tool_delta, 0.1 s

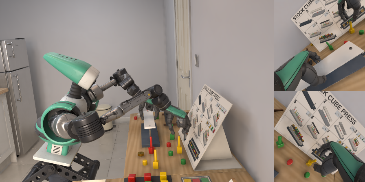R 158 439 1132, 0 100 0, 100 0 7, 32, tips 15 23 124, 24 70 125, 6 70 125, -10 40 66, -21 39 59. L 35 442 1372, 0 100 1, -100 0 1, 48, tips 16 -15 125, 24 -78 125, 6 -78 125, -10 -43 56, -22 -42 51. Base. Camera 544, -1 21 98, 100 7 0

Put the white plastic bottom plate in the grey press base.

R500500500500500500501t500500500i500500500m500500500r500500500l500500500 L500500513500500500485t502470493i499515497m499515496r500500500l500500500
